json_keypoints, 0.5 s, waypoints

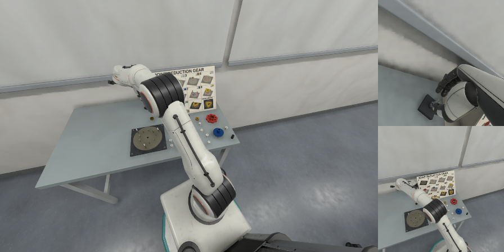R 808 49 89, 1 -8 -100, 79 -61 6, 29, tips 22 41 177, 33 91 178, 9 92 178, -14 57 94, -31 56 85. Camera 10 121 664, 56 -30 -77, -47 -88 0
{"arm": {"points": [806.9, 58.5, 208.5, 789.1, 64.6, 87.4, 827.8, 34.3, 90.2], "thumb": [21.7, 41.1, 176.6], "index": [33.4, 91.3, 177.8], "middle": [8.7, 91.9, 178.1], "ring": [-13.8, 57.3, 93.5], "little": [-30.5, 55.6, 84.7]}}

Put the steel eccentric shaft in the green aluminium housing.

{"arm": {"points": [800.0, 56.3, 155.2, 782.3, 63.0, 34.2, 819.7, 31.2, 36.9], "thumb": [20.6, 41.1, 176.6], "index": [33.4, 91.4, 177.8], "middle": [8.7, 92.1, 177.4], "ring": [-14.1, 57.9, 93.7], "little": [-30.1, 56.2, 84.6]}}
